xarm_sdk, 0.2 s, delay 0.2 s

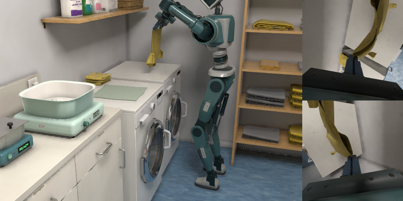R 539 -159 376, 63 10 -77, 76 13 63, 2. L 510 39 381, 63 11 -77, -76 -13 -64, 3. Base. Camera -646 2468 703, 42 -85 -32, -90 -44 0
right.set_servo_cartesian([538.6, -158.9, 376.5, 140.6, 0.4, 99.2])
right.set_gripper_position(19)
left.set_servo_cartesian([510.3, 38.6, 380.6, -140.2, 0.0, -80.4])
left.set_gripper_position(20)
base.move(0.0, 0.0, 0.0)

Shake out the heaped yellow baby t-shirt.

right.set_servo_cartesian([548.6, -156.2, 388.0, 138.8, 0.3, 99.2])
right.set_gripper_position(0)
left.set_servo_cartesian([521.5, 41.4, 392.7, -138.2, 0.3, -80.4])
left.set_gripper_position(0)
base.move(-0.1, 0.0, 0.0)
